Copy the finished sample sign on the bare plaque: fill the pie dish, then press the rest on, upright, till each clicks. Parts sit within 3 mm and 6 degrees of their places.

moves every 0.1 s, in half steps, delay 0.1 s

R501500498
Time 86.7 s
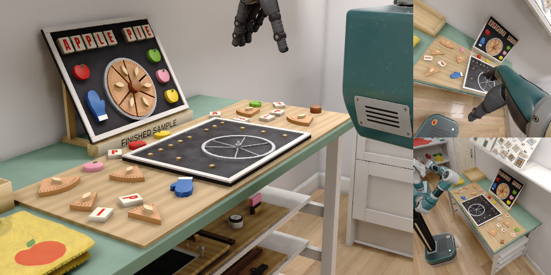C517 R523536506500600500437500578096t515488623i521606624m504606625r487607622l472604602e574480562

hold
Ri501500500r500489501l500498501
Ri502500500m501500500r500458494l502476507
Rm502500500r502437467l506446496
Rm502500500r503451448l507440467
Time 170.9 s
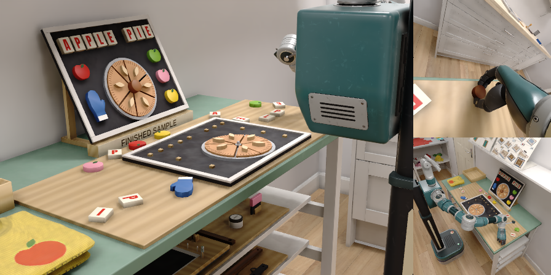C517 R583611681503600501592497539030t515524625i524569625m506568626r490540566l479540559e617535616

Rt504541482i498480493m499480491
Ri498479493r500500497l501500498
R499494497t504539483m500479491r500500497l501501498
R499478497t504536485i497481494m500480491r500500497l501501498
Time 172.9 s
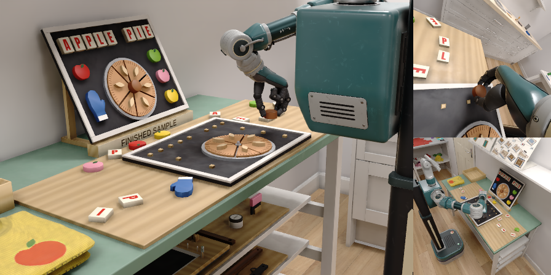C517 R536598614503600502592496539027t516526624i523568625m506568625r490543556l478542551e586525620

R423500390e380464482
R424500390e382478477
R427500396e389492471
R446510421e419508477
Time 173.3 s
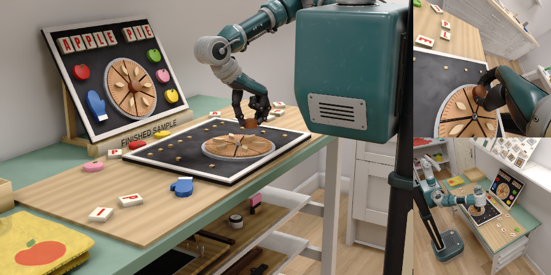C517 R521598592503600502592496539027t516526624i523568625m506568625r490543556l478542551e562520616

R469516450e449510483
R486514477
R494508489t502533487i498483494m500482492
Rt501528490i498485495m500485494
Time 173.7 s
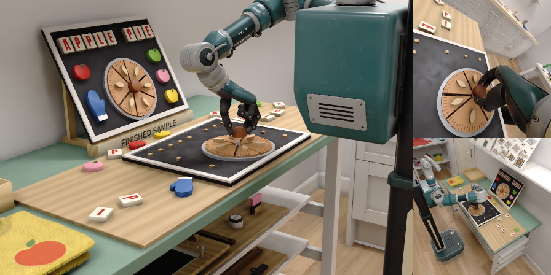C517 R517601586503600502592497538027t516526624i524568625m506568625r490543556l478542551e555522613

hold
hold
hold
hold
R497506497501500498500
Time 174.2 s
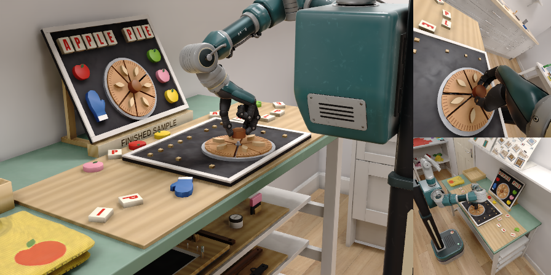C517 R517601586503600501592497539027t515526624i524567625m505568625r490543556l478542551e554522613

R495512496502500496500
R497512497
R499508497
R501506498
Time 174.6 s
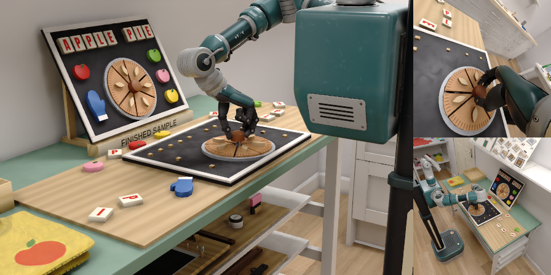C517 R516603585504600502592495539027t515526624i524567625m505568625r490543556l478542551e553523613

R501508498
R502508496
R502508496
R501510498
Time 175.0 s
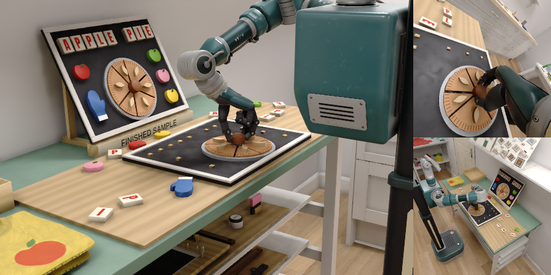C517 R516605585504600502592495539027t515526624i524568625m505568625r490543556l478542551e552524613

R499516497
R499518497
R501522498t502532488i497483495m500482493
R501522498t503535486i497481494m500480492
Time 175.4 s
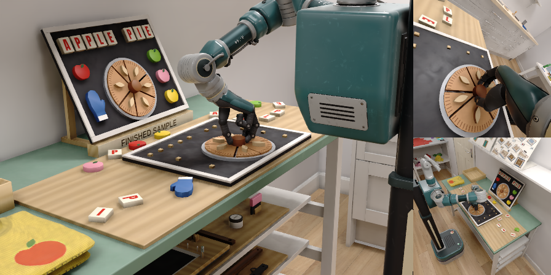C517 R516606585504600503592495539027t514526624i524568625m505568625r490543556l478542551e552525613

Rt505540482i497480494m500479491
R499512497
R499502497
R501494498
R501490498
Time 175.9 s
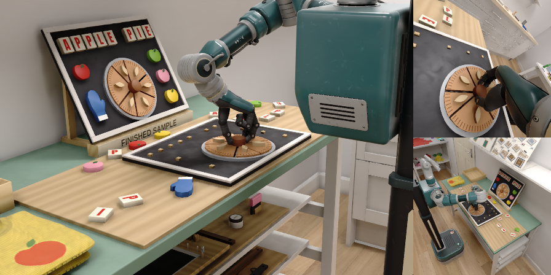C517 R516606585504600502592495539027t515527624i524568625m505568625r490543556l478542551e552525613

R502490496
R500490496
hold
hold
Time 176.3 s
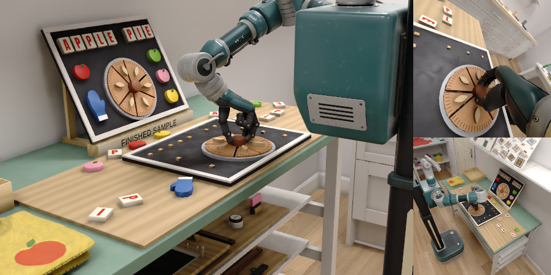C517 R516606585504600502592495539027t515526624i524568625m506568626r490543556l478542551e552525613

R499492497t502521493i499490497m500489496
R499494497t500499500i500499500m500499500
R501496498i500501500m500501500
R501496498t500499500i499501500m500501500
Rt500499500i499502500m500501500
R501496498t500498500i500502500m500502500
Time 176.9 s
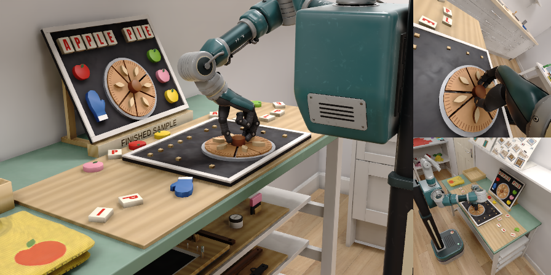C517 R516605585504600502592496539032t515524624i524570626m505571626r490543556l478542551e552524613

R501480498t500491500i500508500m500508499r500498504l501498502
R496462498500498500500t500487500i500512500m501513499l500499503e503474497
R476460501500490500500t500488500i500511500r500498507l501498506e486458486
R447470508500478500500i500505500m501505500l500499504e465460475
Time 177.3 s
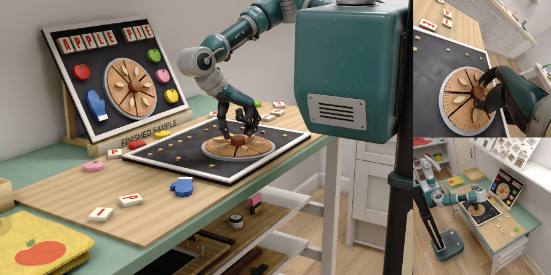C517 R515600586504600502592496540052t515514624i524581626m506581625r490541559l478541553e552519612

R406484517500464500500t500498500m500501500r500500504e445478466
R379494525500452500500r500500502l500500502e431494458
R366500526500446500500r500500502
R365500528499446502500
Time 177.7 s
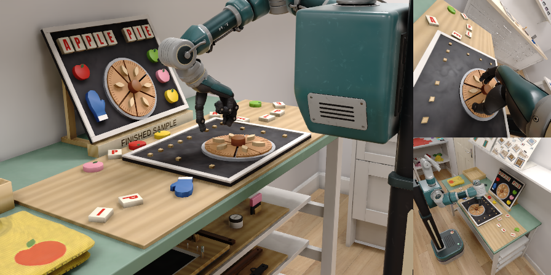C517 R495597590504600502578495563059t515510624i524583626m506584625r490541564l478540558e539517603

R365500528501446503500r500500501l501500501
R365500528501446503500
R365506528501444503500
R372514527500448504500
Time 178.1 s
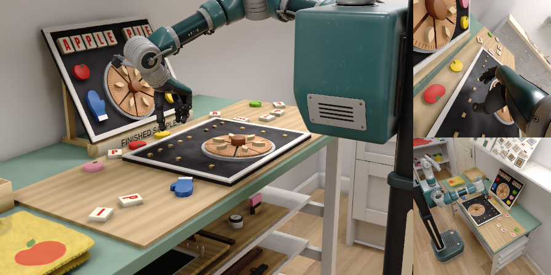C517 R467597596503600503549496587059t515510624i524583626m506584625r490541566l479540559e526521593

R410530519500464504500
R453536509501480503500
R484530502501490503500
R494516500
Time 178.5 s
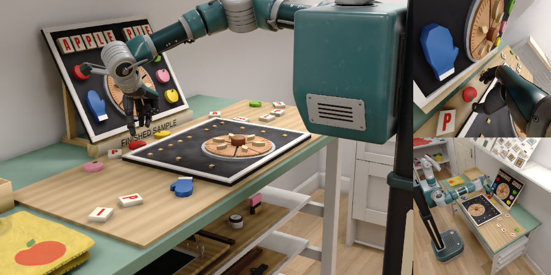C517 R451602599502600503529497596059t515510624i524583626m506584625r490541566l479540559e521526588

hold
hold
hold
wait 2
R500514494502500501500
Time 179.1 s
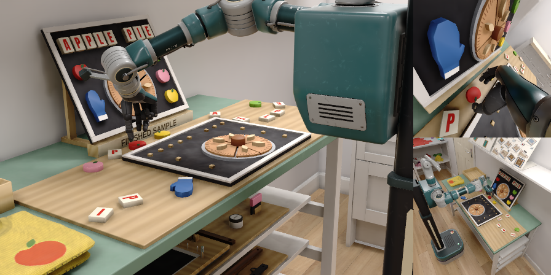C517 R450604599501600503527497596059t515510624i524583626m506584625r490541566l479540559e520527588

R499528491504498502500
R500536494
R502532496
R501524498e498526499
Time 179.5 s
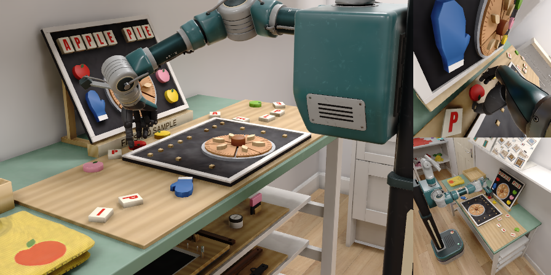C517 R450611598500600504526496596059t515510624i524583626m506584625r490541566l479540559e519531587

R501516498e499528502
R501508498
Rt501500500
hold
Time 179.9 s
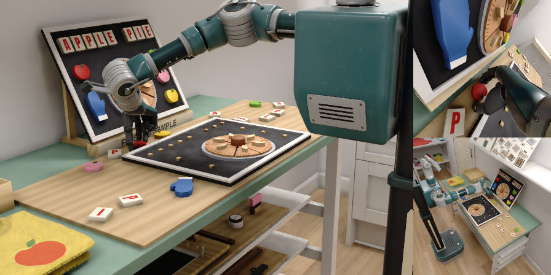C517 R450612598500600504526496597059t514510624i524583626m506584625r490541566l479540559e520534588

hold
R502502496t501505500i500496499m500495500
R502498496
R501496498t501505500i500495500m500495500
Rt500505500i500495500m500495500
Rt500504500i500495500m500495500
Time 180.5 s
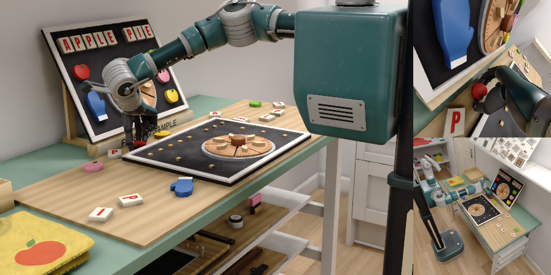C517 R450612598500600504526496597051t515513624i524579625m506579625r490541566l479540559e520533588

Rt500504500i500495500m500495500
Rt500504500i500496500m500498500
Rt500499500i500496500m500500499
Rt501507500i500498500m500496499
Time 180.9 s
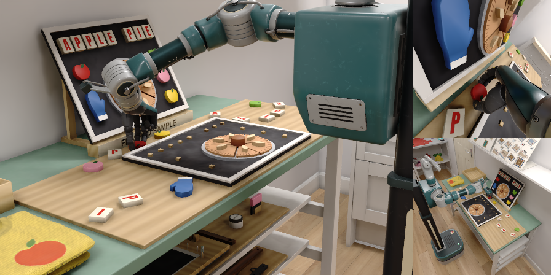C517 R450612598500600504526496596043t515516624i524573625m506575626r490541566l479540559e520533588

Rt501515498i499495499m500492498r500500497l500500498
R502496496t502522495i499492498m500490497
R502478496t501521496i499491498r500500497l501500497
R502460496500502500500t501521496i499489498m500488497r500500497
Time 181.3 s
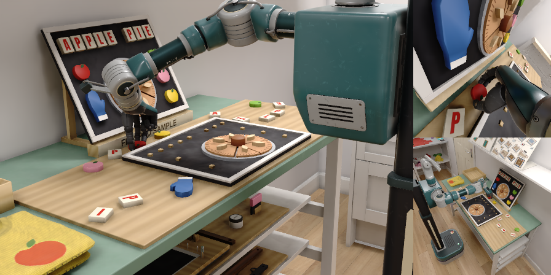C517 R450612598500600504526496596041t515518624i524573625m506574625r490541563l479540557e520532588

R505458493500514500500l501501498
R510470487501528498500r500500497l500500498
R515482480501546498500
R519488475501558498500r500501497l500500498
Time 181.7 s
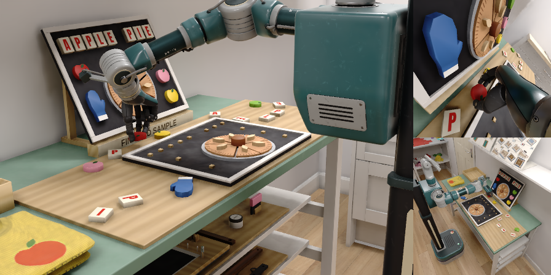C517 R451604597501600504539496592040t515517624i524572625m506573625r490540560l479540554e518530586

R522492472501564498500
R522496472500564500500
R522498472500564500500r500501498l500501499
R523500475501564498500
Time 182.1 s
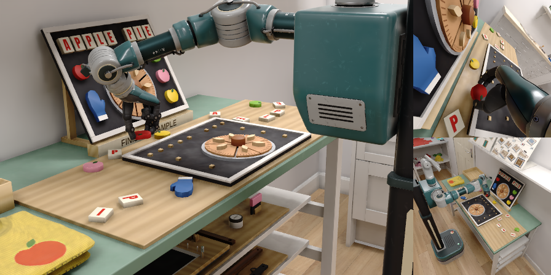C517 R455603592502600504575496566040t515517624i524572625m506573625r490541558l479540553e515535581

R524498473501564498500
R524500473500564500500e490518487
R524498473500564500500e493502491
R524498473498564499500e497496497
